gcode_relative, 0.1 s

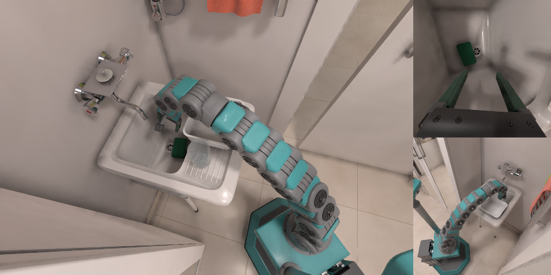R 660 311 714, 23 16 -96, 79 55 28, 68. Camera 177 336 1466, 42 -16 -89, -47 -88 -6

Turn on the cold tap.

G91 G1 X3.4 Y-1.2 Z23.5 A1.0 B-3.2 C-0.7 S67.8
